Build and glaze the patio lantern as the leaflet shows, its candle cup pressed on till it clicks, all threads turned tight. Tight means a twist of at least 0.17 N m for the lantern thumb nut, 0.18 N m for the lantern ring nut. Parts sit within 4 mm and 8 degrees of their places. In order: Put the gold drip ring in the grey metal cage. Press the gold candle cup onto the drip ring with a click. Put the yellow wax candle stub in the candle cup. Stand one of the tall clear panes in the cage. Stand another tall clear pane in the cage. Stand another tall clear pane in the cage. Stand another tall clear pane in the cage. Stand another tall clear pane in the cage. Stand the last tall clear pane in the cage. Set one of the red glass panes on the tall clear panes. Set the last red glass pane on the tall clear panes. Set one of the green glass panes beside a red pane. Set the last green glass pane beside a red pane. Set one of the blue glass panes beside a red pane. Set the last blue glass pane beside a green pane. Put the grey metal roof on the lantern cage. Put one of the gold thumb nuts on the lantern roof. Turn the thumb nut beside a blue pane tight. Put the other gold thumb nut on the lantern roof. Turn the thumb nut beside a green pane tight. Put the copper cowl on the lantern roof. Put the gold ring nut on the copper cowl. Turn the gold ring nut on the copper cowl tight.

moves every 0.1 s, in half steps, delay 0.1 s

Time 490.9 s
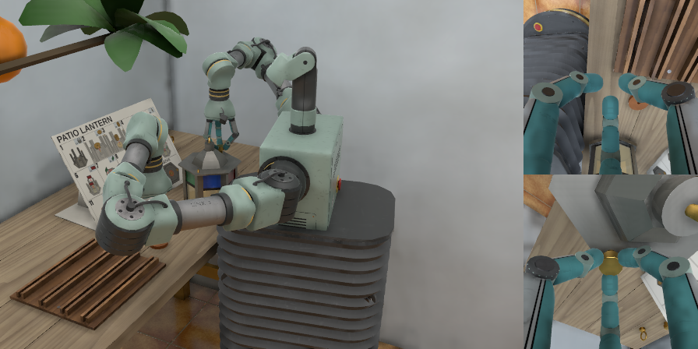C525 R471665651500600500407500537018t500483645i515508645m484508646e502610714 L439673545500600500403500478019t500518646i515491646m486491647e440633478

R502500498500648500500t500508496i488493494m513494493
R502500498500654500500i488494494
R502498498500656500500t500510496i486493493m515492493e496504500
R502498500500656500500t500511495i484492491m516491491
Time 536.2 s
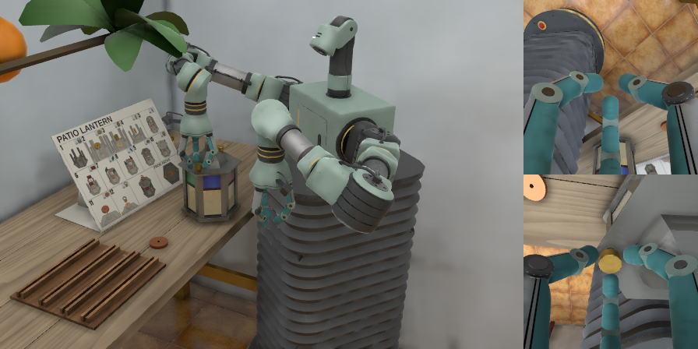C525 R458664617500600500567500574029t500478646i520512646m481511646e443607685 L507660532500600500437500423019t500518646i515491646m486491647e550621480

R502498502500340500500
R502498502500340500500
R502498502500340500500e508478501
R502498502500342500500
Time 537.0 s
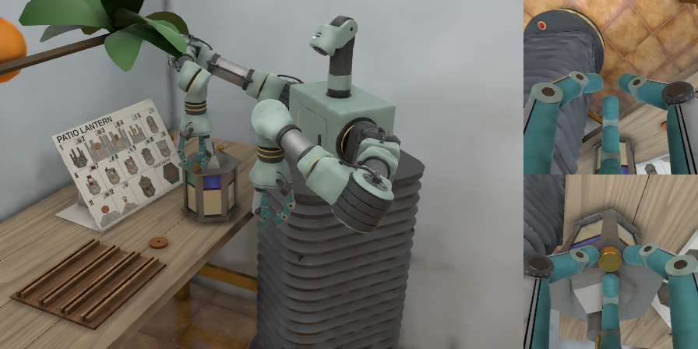C525 R458664617500600500419500558029t500478646i520512646m481511646e445601686 L507660532500600500437500423019t500518646i515491646m486491647e550621480

R502498502500340500500t500504500i497498500m503498500
R502502502500340500500m504498500
R500506502500348500500t500504500i497498500m504498500
R502506502500388500500t500499500i500499500m501500500
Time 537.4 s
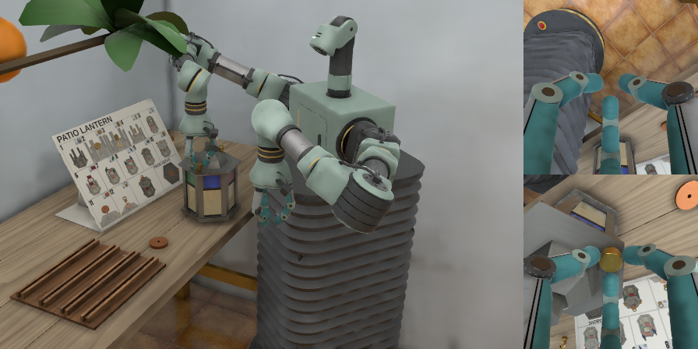C525 R458664617500600500403500477024t500480646i518511646m483510646e446599686 L507660532500600500437500423019t500518646i515491646m486491647e550621480

R502504502500434500500t500504498i495497497m505497497
Rt500510495i488493493m512493493
Ri488493494
R502498502
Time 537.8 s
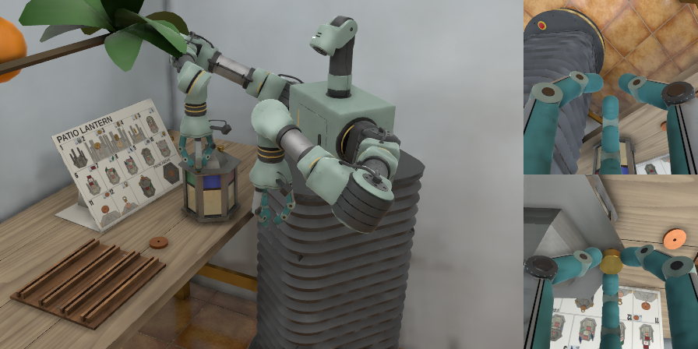C525 R458665617500600500424500435021t500481646i517510646m485509646e446599686 L507660532500600500437500423019t500518646i515491646m486491647e550621480

Ri489492494m511494494
R502498502500508500500t500509496i488492494m512494494
R502496502500546500500
R502496502500592500500m513494493
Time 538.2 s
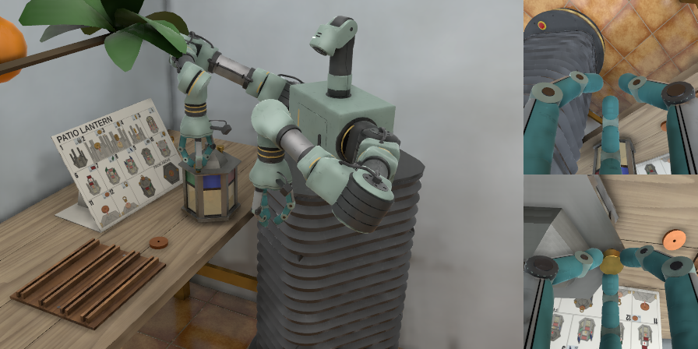C525 R458665617500600500424500434019t500483645i516510645m485508645e446599686 L507660532500600500437500423019t500518646i515491646m486491647e550621480

R502496502500632500500t500510496i487492493m513493493
R502496500500652500500i486492493
R502496500500658500500i485492492e496510498
R502496500500660500500t500512494i483491491m514491492
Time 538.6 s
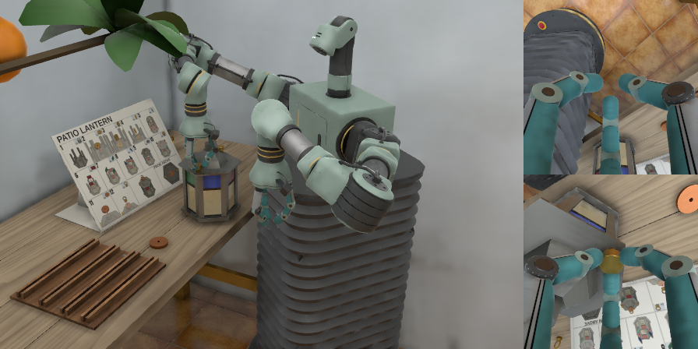C525 R458665617500600500400500494019t500483646i516509645m486508645e445600686 L507660532500600500437500423019t500518646i515491646m486491647e550621480

R500496500500660500500m515491491
R500496500500660502500t500513494
R500496502500660502500
R500496502500660502500
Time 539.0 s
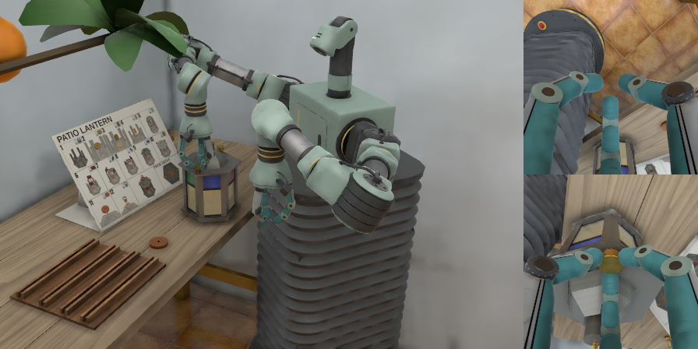C525 R458665617501600500422500563018t500482646i516509645m486508645e444602686 L508660532500600500437500423019t500518646i515491646m486491647e550621480

R500496502500660500500
R500496502500660500500
R498496502500660500500
R498496502500660502500
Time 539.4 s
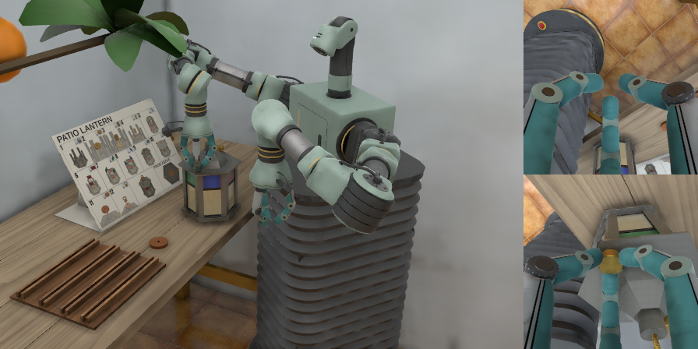C525 R458665617501600500506500600018t500482646i515509645m486508645e443605685 L508660532500600500437500423019t500518646i515491646m486491647e550621480

R500496502500660502500
R500496504500660500500
R500496504500660500500
R500498504500660500500
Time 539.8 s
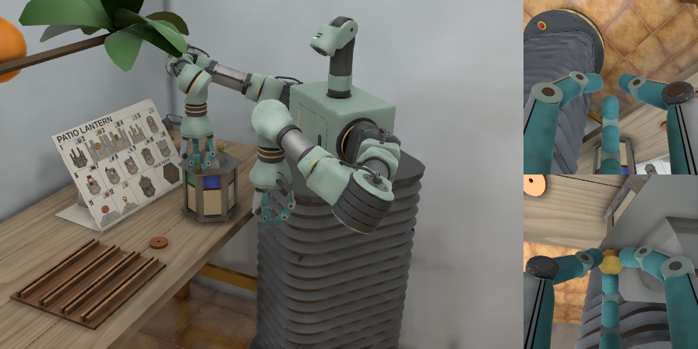C525 R458665616500600500579500562018t500483646i515509645m485508645e442608685 L508660532500600500437500423019t500518646i515491646m486491647e550621480

R500498504500660500500e494518498
R500498504500660500500
R500496506500660500500
R502496504500660500500
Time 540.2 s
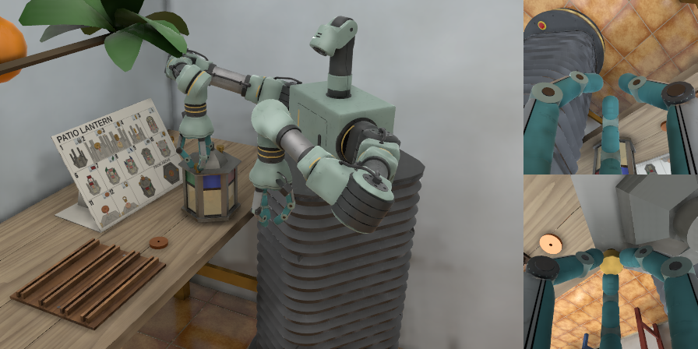C525 R458665616500600500598500482018t500483645i515510645m486508645e441612685 L507660532500600500437500423019t500518646i515491646m486491647e550621480

R502498504500660500500
R502498504500660500500
R502498504500660500500
R502496504500652500500t500509496i488492494m512494494
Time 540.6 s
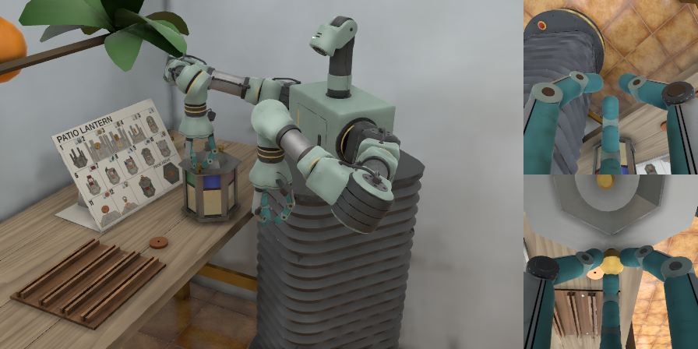C525 R458665617500600500551500414018t500483645i516510645m486509645e440615684 L507660532500600500437500423019t500518646i515491646m486491647e550621480

R502494504500614500500t500503499i496497498m504498498
R502492502500560498500t500499500i501500500m499500500
R502490502500482500500t500498500i501501500m498501500
R504490502500416500500t500498500i501501500m498500500
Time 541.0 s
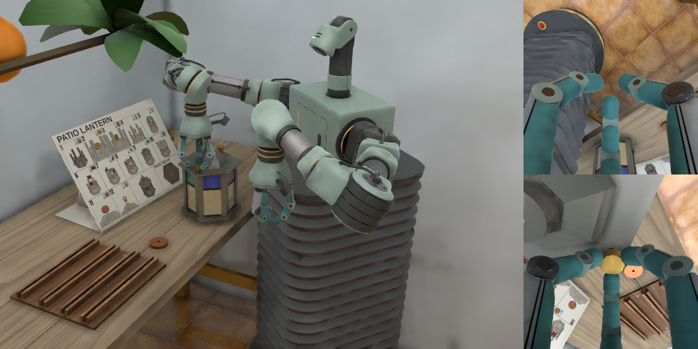C525 R457665617500600500496500400021t500482646i518510646m485510646e439619683 L507660532500600500437500423019t500518646i515491646m486491647e550621480

R502490502500370500500
R502494502500348500500
R502496502500342500500
R502498502500340500500i499500500
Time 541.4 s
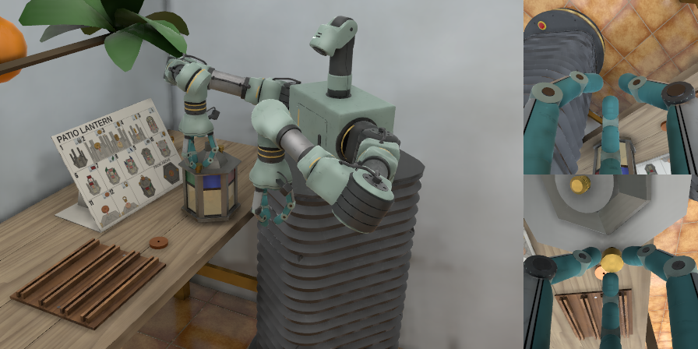C525 R458664617500600500556500417024t500481646i518511646m483510646e440615684 L508660532500600500437500423019t500518646i515491646m486491647e550621480

R502498502500340500500t500499500m499501500
R502498502500340500500
R502498502500340500500
R502498502500340500500
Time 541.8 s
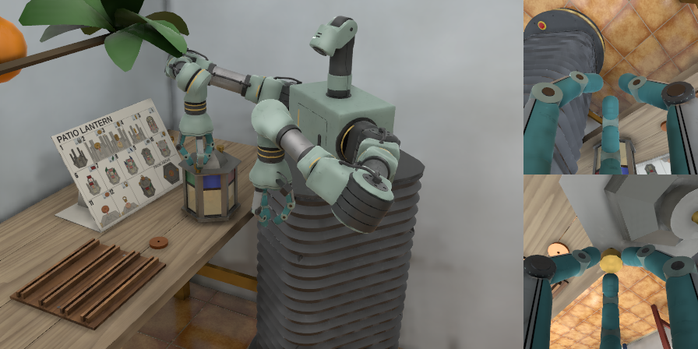C525 R458664617500600500597500477025t500480646i517511646m482510646e441611685 L507660532500600500437500423019t500518646i515491646m486491647e550621480

R502498500500340500500i501500500
R502498502500340500500t500499500
R502498500498340500500
R502498502500342500500t500499500i501500500m499501500
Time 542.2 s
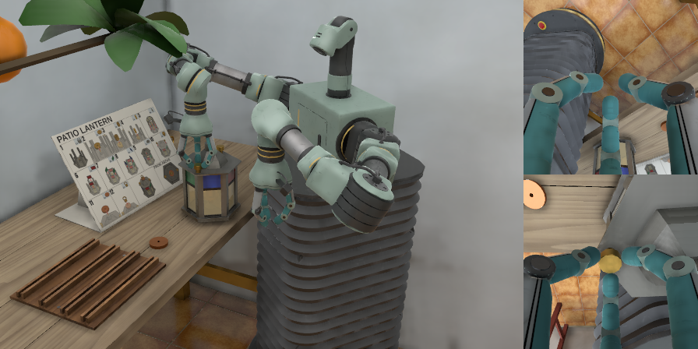C525 R458664617500600500581500558025t500479646i518511646m482510646e442608685 L507660532500600500437500423019t500518646i515491646m486491647e550621480

R502498502500342500500t500499500i501500500
R502498502500340500500t500499501m499501501
R502498502500340500500t500499501i501501501m499500501
R502496502500340500500
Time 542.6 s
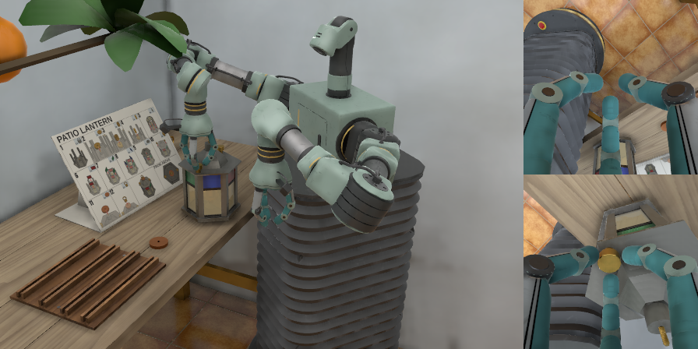C525 R458664617500600500511500599027t500478646i519511646m481511646e443605685 L507660532500600500437500423019t500518646i515491646m486491647e550621480

R502496500498340500500t500499500
R502498500500340500500
R502498500500340500500
R502498502500340500500
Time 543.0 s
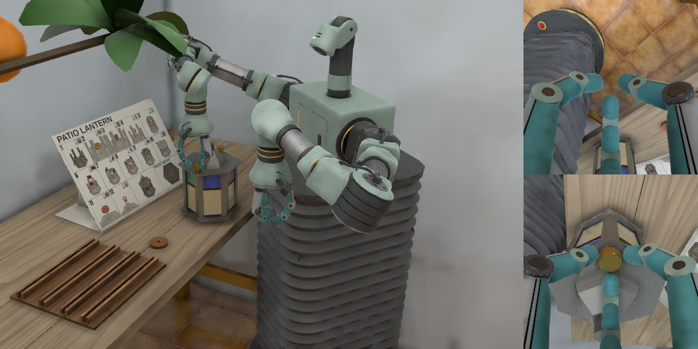C525 R458664617500600500425500566029t500477647i520512647m480511647e444602686 L507660532500600500437500423019t500518646i515491646m486491647e550621480

R502498502500340500500
R502498502500340500500t500505500i496497500m504498500
R502502502500340500500i495497500m505497500e506484498
R502506502500348500500t500505500
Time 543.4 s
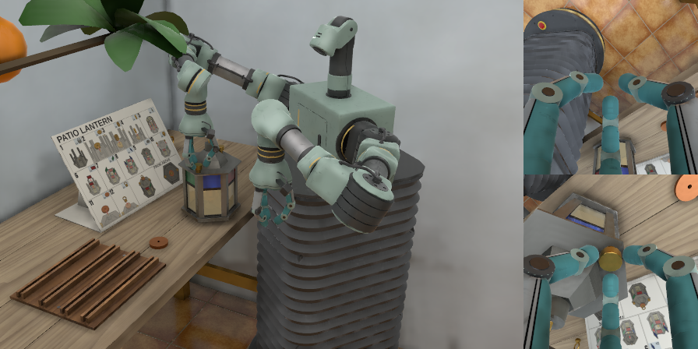C525 R458664617500600500400500498028t500478647i519512647m481511647e445600686 L507660532500600500437500423019t500518646i515491646m486491647e550621480

R502506502500388500500t500503498i495496497m505497497
R502504502500434500500t500508496i489492493m511494494
Rt500510495i487491492m512494493
Rt500508496i489492494m510496495
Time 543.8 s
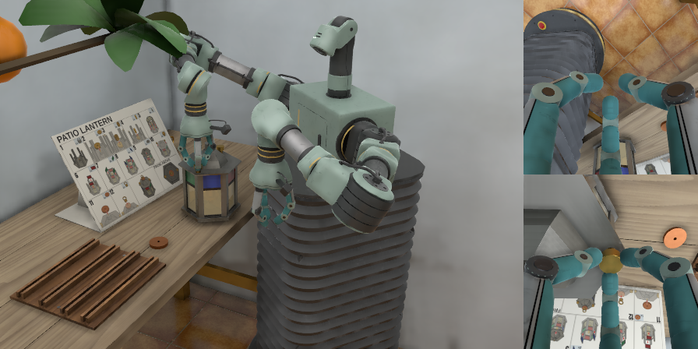C525 R458665617500600500424500435019t500482646i515510646m485508646e446598686 L507660532500600500437500423019t500518646i515491646m486491647e550621480

Rt500509497i489491494m511495495
Rt500509496
R502500502500508500500i489490493m512495494
R502500502500546500500t500510495i487489492m514494493
R502500502500592500500t500508496i489490493m512495494
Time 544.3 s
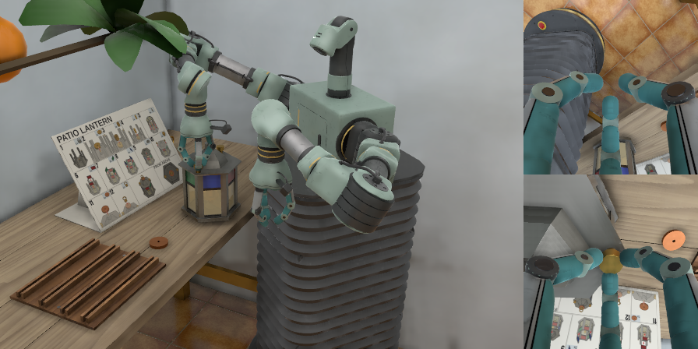C525 R458665617500600500425500434019t500482646i515510646m485508646e446598686 L507660532500600500437500423019t500518646i515491646m486491647e550621480

R502500502500630500500t500510495i486489492m513494493
R502500502500650500500t500512495i484489491m515493492
R502498502500658500500t500513494i482488489m516491491
R502498502500660500500
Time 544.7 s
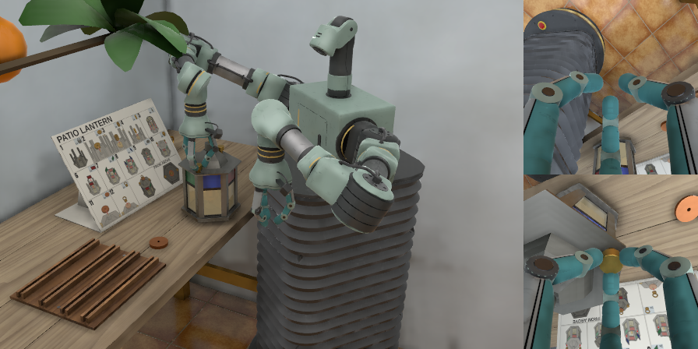C525 R458665617500600500402500482018t500482646i516509646m486508645e445600686 L507660532500600500437500423019t500518646i515491646m486491647e550621480

R502500500500660500500
R500500500500658500500m515492492
R500500500500658502500
R500500500500658502500
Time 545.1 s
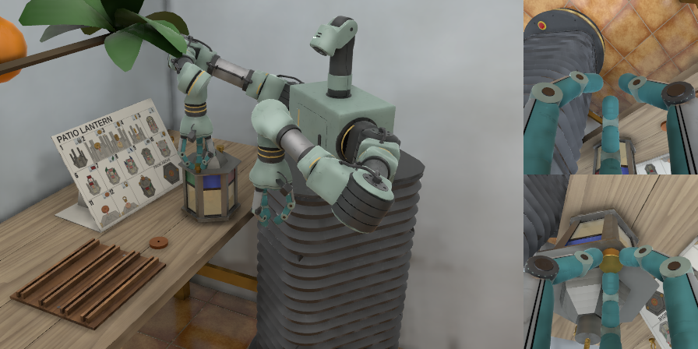C525 R458665617500600500421500562018t500482646i516509646m486508645e444603686 L508660532500600500437500423019t500518646i515491646m486491647e550621480

R500500502500658502500e494514498
R500500502500658500500
R498500502500660500500
R498500502500660500500
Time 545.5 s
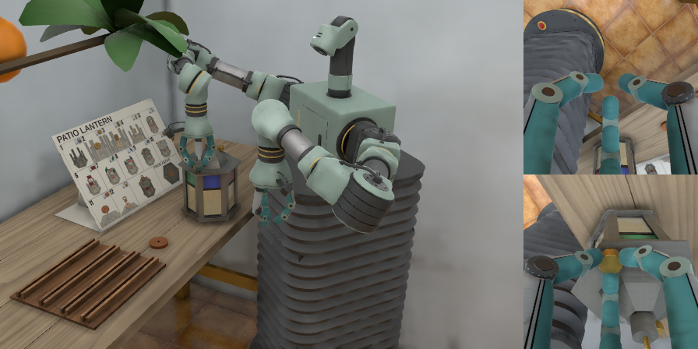C525 R458665617500600500493500600018t500482646i515509646m486508645e443605685 L508660532500600500437500423019t500518646i515491646m486491647e550621480

R498500502500660500500
R498500504500658502500
R498500504500658502500
R500500504500658500500
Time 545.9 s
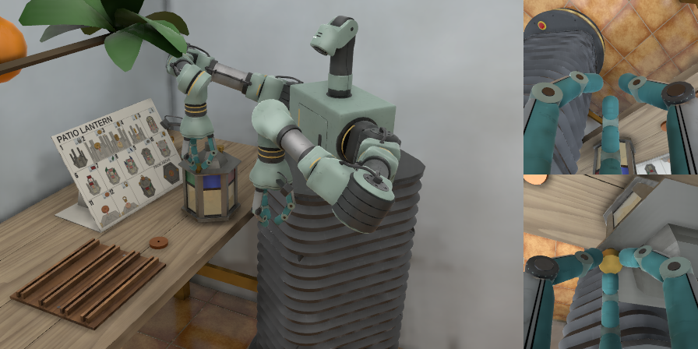C525 R458665617500600500570500571018t500482646i515509646m486508646e442608685 L508660532500600500437500423019t500518646i515491646m486491647e550621480

R500500504500660500500
R500500504500652500500
R500500504500612500500
R500500504500566500500i484487490m516492491
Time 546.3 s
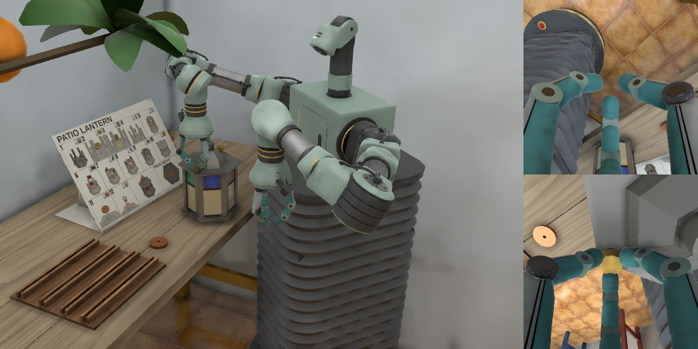C525 R458665616500600500600500496018t500483646i515510646m486508646e441612685 L507660532500600501437500423019t500518646i515491646m486491647e550621480

hold
hold
hold
hold
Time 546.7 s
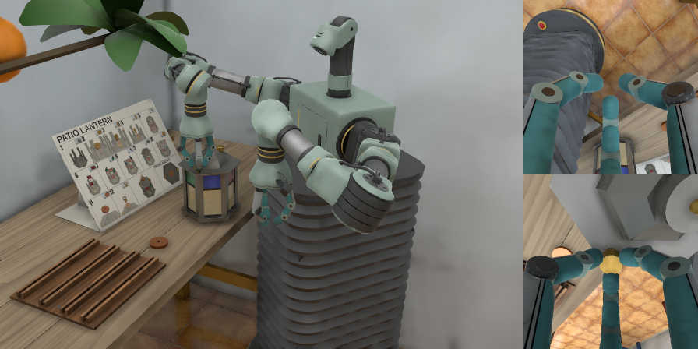C525 R458665616500600500595500468018t500483646i515509646m486508645e441614684 L508660532500600500437500423019t500518646i515491646m486491647e550621480

R502496506t500510496i487490493m512494494
R502494506500496500500t500503499i495497498m504498498
R502492506500482500500t500499500i501500500m499500500
R502492506500468500500t500503499i494496498m505497498
R502498504500468500500t500515493i480487488m520488488
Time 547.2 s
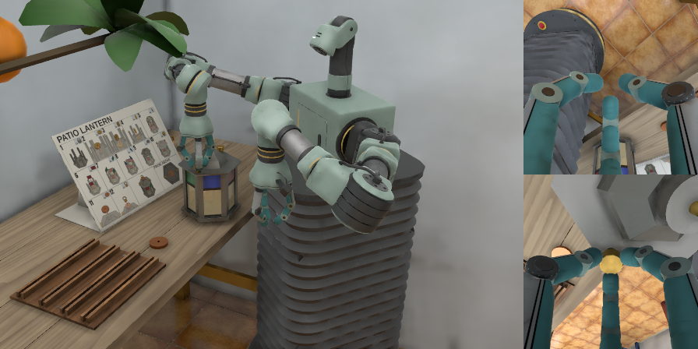C525 R458665617500600500596500471021t500481646i516510647m484509646e441613684 L507660532500600500437500423019t500518646i515491646m486491647e550621480

R502506502t500526484i468480475m534482474
R502508502t500529481i466479470m538480468
Rt500528482i467479471m537482469
Rt500527483i467479472m537482470
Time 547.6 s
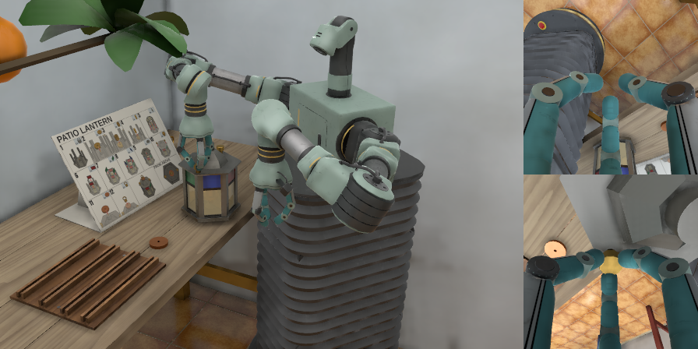C525 R458665617500600500598500482017t500484645i513509645m484507645e441613685 L508660532500600500437500423019t500518646i515491646m486491647e550621480

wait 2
R502506502500524500500
R502506502500548500500
R502506502500570500500
R502506502500578500500
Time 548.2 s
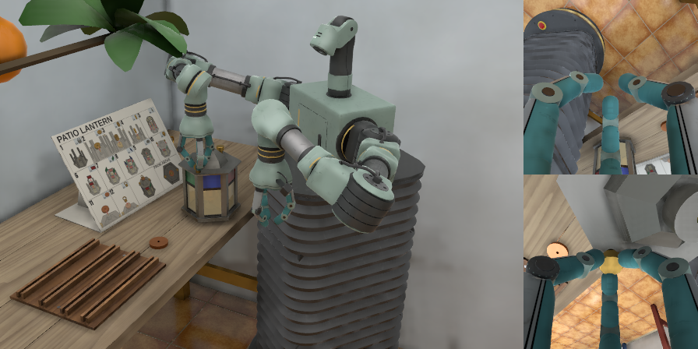C525 R458665617500600500596500474017t500484645i514509645m485507645e441613685 L508660532500600500437500423019t500518646i515491646m486491647e550621480

R502506502502582500500
R502506502502582500500e496512496
R502506502500574500500
R502506504500566500500
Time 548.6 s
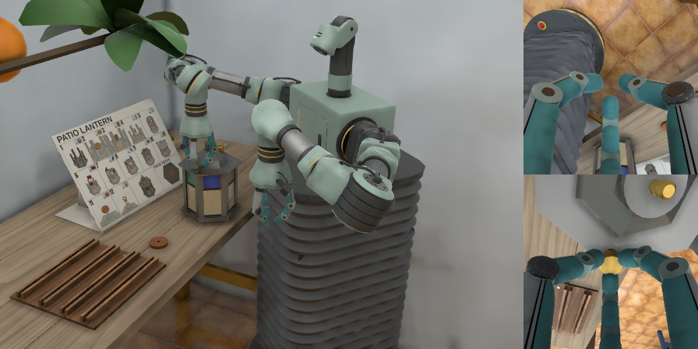C525 R458665617500600500577500437017t500484645i514508645m485508645e440615684 L508660532500600500437500423019t500518646i515491646m486491647e550621480

R502506504500558500500
R502506504500554498500
R502506504500552498500i464483471
R502504504500550498500
